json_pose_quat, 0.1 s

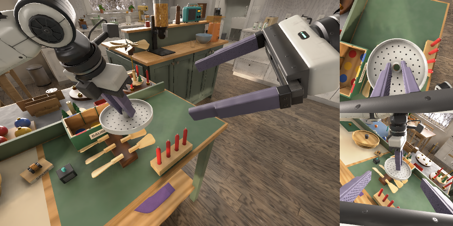R 411 -30 320, 21 85 -49, 97 -10 24, 128. L 480 167 194, 38 -12 -92, -31 -95 0, 24. Base. Head 5 38. Camera 158 7 448, 78 7 -62, 9 -100 0
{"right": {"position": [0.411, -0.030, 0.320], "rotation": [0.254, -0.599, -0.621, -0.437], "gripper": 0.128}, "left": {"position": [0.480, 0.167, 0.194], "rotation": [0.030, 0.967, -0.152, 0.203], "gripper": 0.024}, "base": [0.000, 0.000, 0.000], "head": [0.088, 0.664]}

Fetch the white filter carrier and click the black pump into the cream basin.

{"right": {"position": [0.410, -0.029, 0.321], "rotation": [0.253, -0.599, -0.621, -0.438]}, "left": {"position": [0.478, 0.167, 0.195], "rotation": [0.031, 0.966, -0.152, 0.205], "gripper": 0.000}, "base": [-0.048, -0.002, 0.096], "head": [0.089, 0.662]}
